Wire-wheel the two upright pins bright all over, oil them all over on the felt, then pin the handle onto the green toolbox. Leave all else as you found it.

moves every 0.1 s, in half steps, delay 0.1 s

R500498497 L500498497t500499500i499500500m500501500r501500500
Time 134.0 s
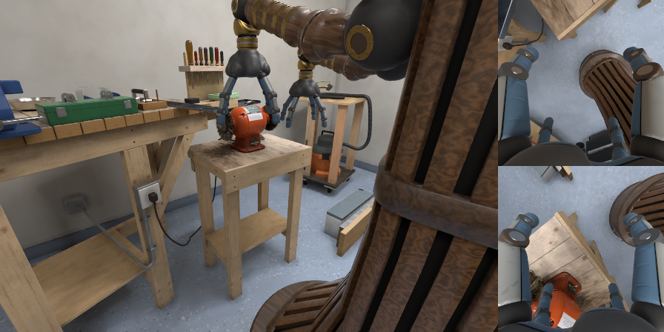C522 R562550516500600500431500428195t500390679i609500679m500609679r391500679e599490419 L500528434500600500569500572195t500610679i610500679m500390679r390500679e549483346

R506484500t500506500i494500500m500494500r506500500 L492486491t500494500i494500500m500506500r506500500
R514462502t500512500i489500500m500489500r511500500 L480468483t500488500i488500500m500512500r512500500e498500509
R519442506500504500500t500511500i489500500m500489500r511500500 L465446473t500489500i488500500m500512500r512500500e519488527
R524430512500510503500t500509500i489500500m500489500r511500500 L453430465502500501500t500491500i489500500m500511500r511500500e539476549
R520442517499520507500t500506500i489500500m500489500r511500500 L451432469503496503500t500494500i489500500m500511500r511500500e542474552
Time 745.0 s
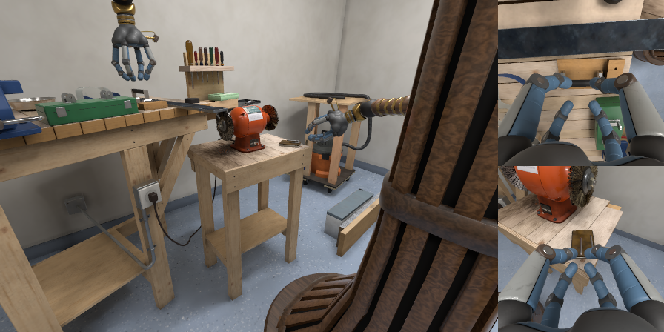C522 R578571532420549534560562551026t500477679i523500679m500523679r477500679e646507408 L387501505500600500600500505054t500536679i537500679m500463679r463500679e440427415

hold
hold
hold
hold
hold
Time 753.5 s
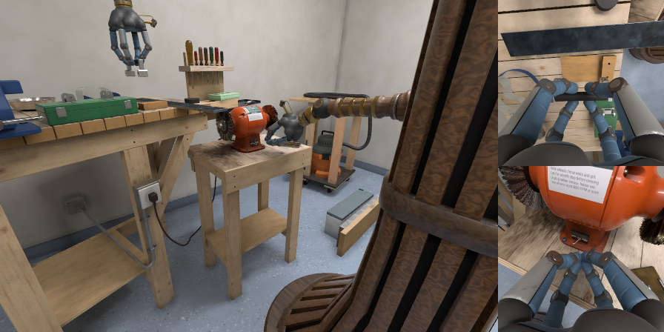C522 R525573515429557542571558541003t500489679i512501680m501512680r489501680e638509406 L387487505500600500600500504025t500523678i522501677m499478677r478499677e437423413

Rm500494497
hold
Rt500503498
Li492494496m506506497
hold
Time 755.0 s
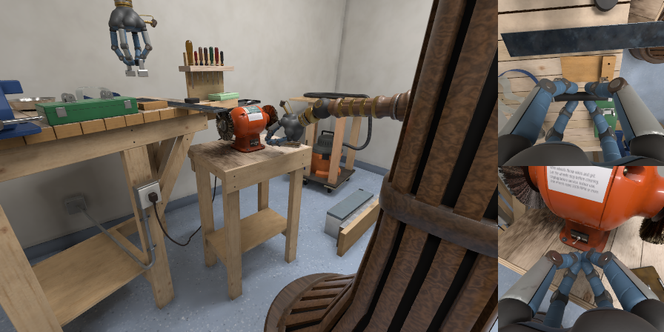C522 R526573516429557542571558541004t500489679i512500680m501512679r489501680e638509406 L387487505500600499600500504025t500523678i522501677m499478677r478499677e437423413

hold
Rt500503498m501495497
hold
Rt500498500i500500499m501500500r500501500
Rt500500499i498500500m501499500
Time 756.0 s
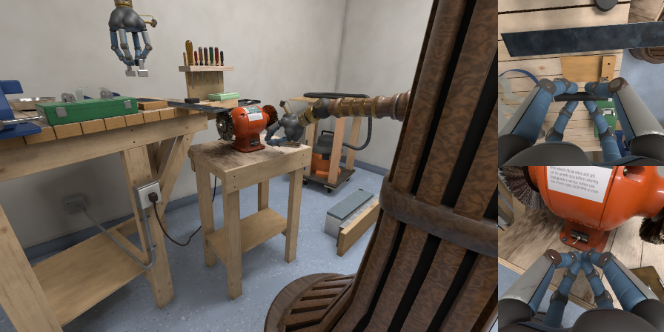C522 R526573516429557542571558541006t500487679i512500680m501513680r488501680e638509406 L387487505500600499600500504025t500523678i522501677m499478677r478499677e437423413

Rt500499498i495501496m501496496r503501497
hold
Rt500502498i493501496m501494496r506501497
Rt500505497i489501494m501490494r510501495
Rr509501495
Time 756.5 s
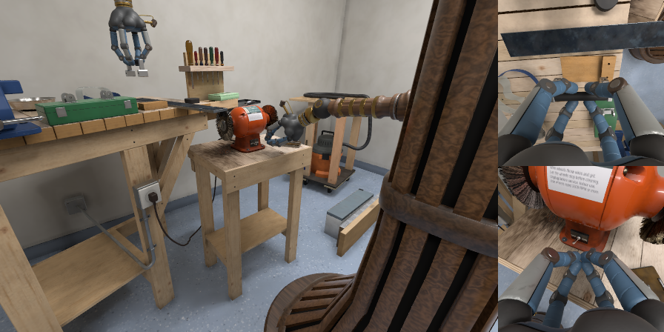C522 R526573516429557542571558541006t500487676i511499678m501512678r490501678e638509406 L387487505500600499600500504025t500523678i522501677m499478677r478499677e437423413

Rt500499500i497501498m500497498r501501499
Rm500498499
hold
hold
Rt500503499i494501497m500494497r505501498
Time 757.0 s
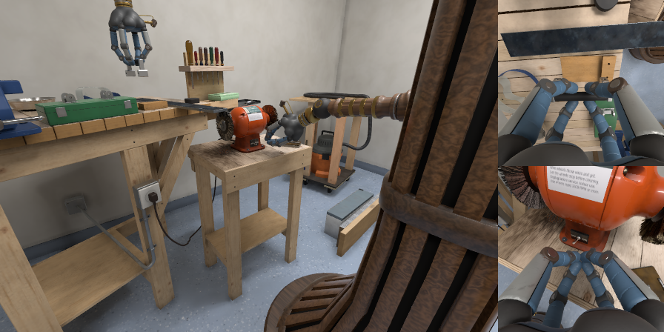C522 R526573516429557542571558541008t500485677i511499678m501513678r489501678e638509406 L387487505500600499600500504025t500523678i522501677m499478677r478499677e437423413

Rt500505497i490501494m500490494r509501495
hold
Rt500500501i497501499m500498499r501501500
Rt500499501i498501499r500501500
Ri498500499
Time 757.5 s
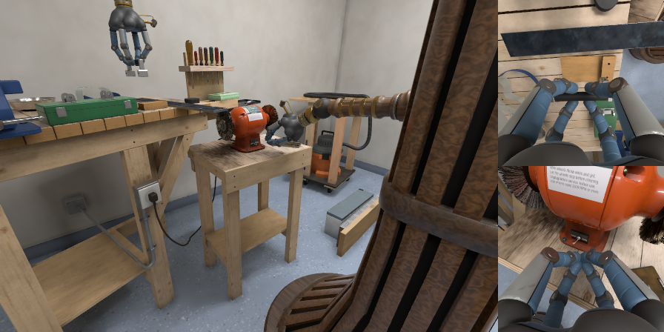C522 R526573516429557542571558541007t500486677i511499678m501512678r490501678e638509406 L387487505500600499600500504025t500523678i522501677m499478677r478499677e437423413

hold
hold
Rr502501499
R504498501
R521496510501504498500t500498500i501501499m500501499r498501500 Lt499493496i493493496
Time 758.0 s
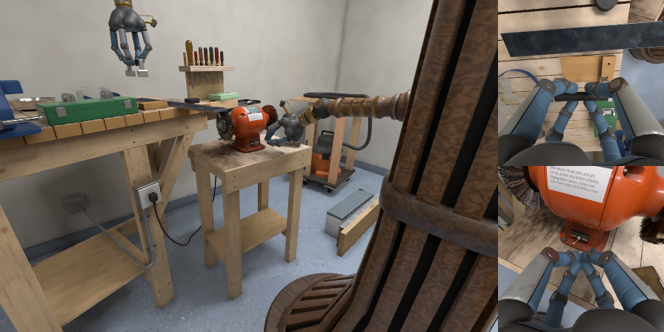C522 R526573516429557542571558541008t500486677i511499678m501513678r489501678e638509406 L387487505500600499600500504025t500523678i522501677m499478677r478499677e437423413

R539496522504508495500t500493501i509501500m500508500r491501501
R564496539508512494500t500489501i514501501m500513501r486501501e508498494
R587494553509516492500i513501501r487501501e509496492
R595492558509518492500t500495501m500507501r492500501e503496490
R596492560511520491500t500499501i503500501e498498490
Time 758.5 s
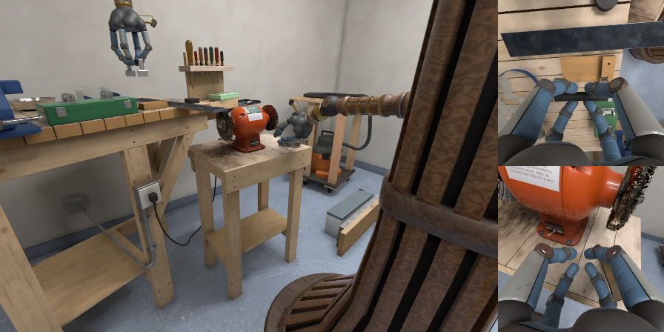C522 R542572526437558552578552536029t500475678i523500679m501524679r477502679e640508403 L387487505501600500600500504025t500523677i522500677m499478677r478499677e437423413

R594494559512520489500t500501500m499500500r500499500
R593494558511518491500i499500500m499499500
R576494546509514492500t500501500r501499500
R554496533505512494500t500501500
R520502525503508497500i499500500m500499500
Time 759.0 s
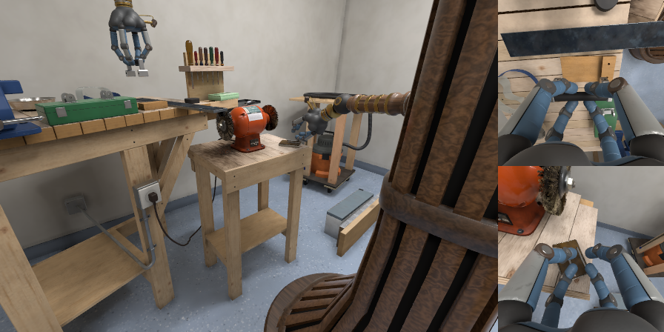C522 R566570542451557566586542528029t500476678i525500679m500525679r476501679e640507401 L388487505500600499600500504025t500523677i522500677m499478677r478499677e437423413

R493508520i499500500
R482512519t500501500i498500500m500498500r501499500 Lt499494497
R483514514i499500500
R488512505
R494510500
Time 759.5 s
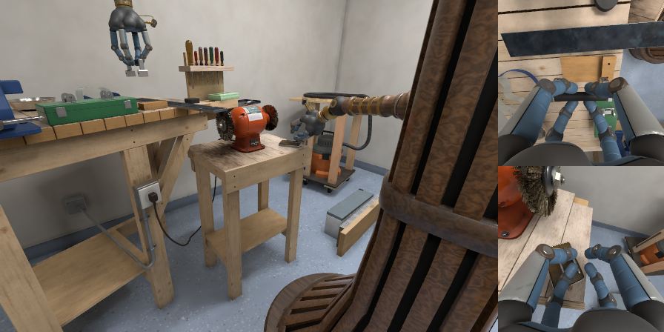C522 R564573547453557567587541526026t500477678i523500679m500523679r477500679e636509405 L387487505500600499600500504025t500523677i522500677m499478677r478499677e438423413

R498510499
R500510497
hold
R498504493
R496502486r497502501
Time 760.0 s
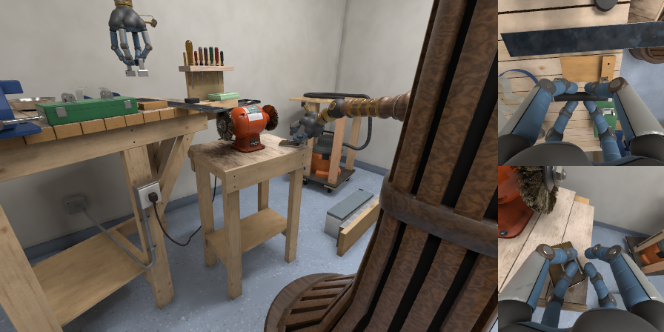C522 R563576547453557567587541526026t500477678i523500679m500522679r480499678e635509406 L388487505500600499600500504025t500523677i522500677m499478677r478499677e437423413

R494502482r496502501
R494500482r496502501
R496498480
R494498482r496502502
R494500482
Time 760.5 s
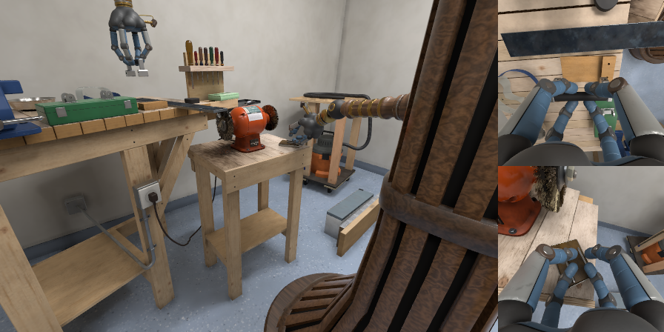C522 R561576542453558567587541526026t500477678i523500679m500522679r477500678e636509403 L387487505500600499600500504025t500523677i522500677m499478677r478499677e437423413

R493500481
R493500481
R494498482
R494498482
R496496489r497500501
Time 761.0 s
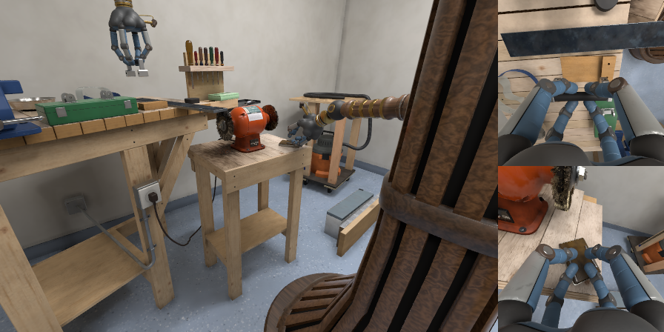C522 R559576537453557567587541526026t500477678i523500679m500522679r477501679e637508399 L387487505500600499600500504025t500523677i522500677m499478677r478499677e438423413

R501492496
R505486497r500499500
R508480499r502499499
R511482515500498500500
R512490532e504506532
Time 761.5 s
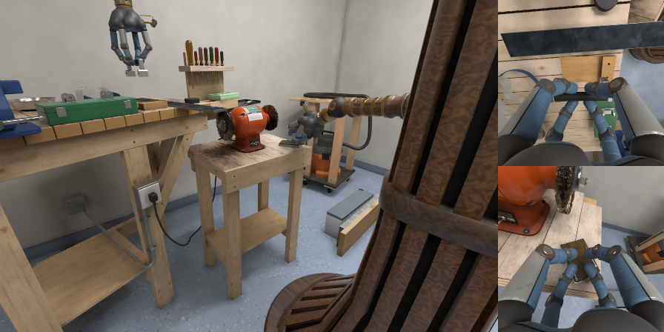C522 R560572538453557567587541526026t500477678i523500679m500522679r476500679e637507399 L388487505500600500600500504025t500523677i522500677m499478677r478499677e438423413

R516498543500496500500e501510543
R518498550
R518498552500496500500
R518498550500496500500
R512502539500496500500
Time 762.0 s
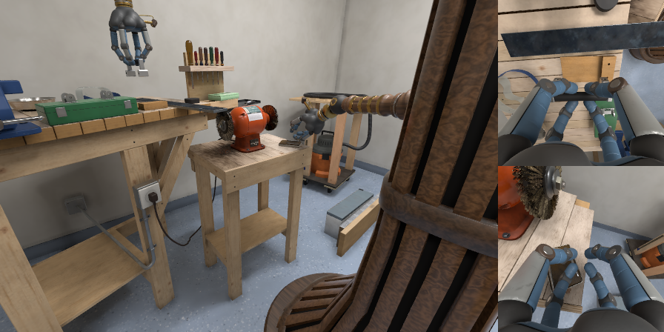C522 R564572550451558565586541529026t500477678i523500679m500522679r477500679e636509407 L388487505500600499600500504025t500523677i522500677m499478677r478499677e437423413

R505504531
R500508518
R495510506
R497510500
R500508500
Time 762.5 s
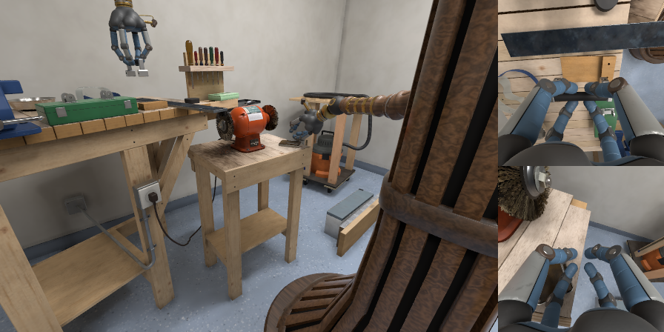C522 R564574556450558564586541530026t500477678i523500679m500522679r477500679e633511414 L388487505500600499600500504025t500523677i522500677m499478677r478499677e437423413

R501504498
hold
R501502498
Rr498501501
hold
